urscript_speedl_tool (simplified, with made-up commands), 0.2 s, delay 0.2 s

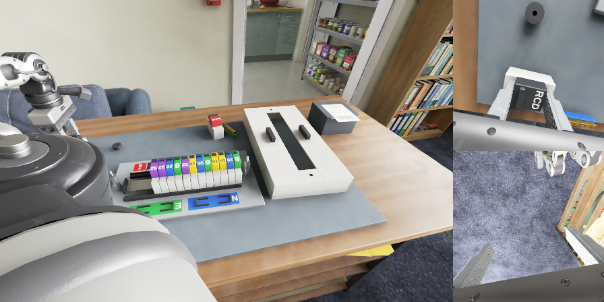R 430 113 -183, 0 100 0, -66 0 75, 110. L -442 352 458, 0 100 0, 17 1 -98, 42. Base. Head 49 40. Camera 413, 0 64 77, 100 0 0

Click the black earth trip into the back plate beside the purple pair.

right: speedl(in_tool([0.000, 0.000, 0.000, 0.00, 0.00, 0.00]), a=5)
right: rq_move(0)
left: speedl(in_tool([0.054, 0.042, -0.085, 0.00, 0.00, 0.00]), a=5)
left: rq_move(188)
set_base([0.000, 0.000, 0.00])
set_head([0.00, 0.00])
